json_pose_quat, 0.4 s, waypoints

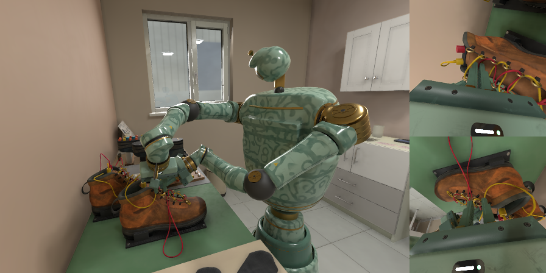R 561 -86 963, -9 -42 -90, 98 -19 -1, 19. L 543 -153 941, 91 -4 -41, -41 8 -91, 4. Base. Camera 710 511 1280, -47 -85 -22, -87 49 -3
{"right": {"position": [0.561, -0.086, 0.963], "rotation": [0.139, 0.753, 0.620, -0.173], "gripper": 0.019}, "left": {"position": [0.543, -0.153, 0.941], "rotation": [0.388, -0.562, 0.625, -0.377], "gripper": 0.004}, "base": [0.000, 0.000, 0.000]}

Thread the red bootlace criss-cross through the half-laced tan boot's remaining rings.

{"right": {"position": [0.560, -0.094, 0.944], "rotation": [0.139, 0.754, 0.618, -0.172], "gripper": 0.014}, "left": {"position": [0.548, -0.134, 0.940], "gripper": 0.000}}
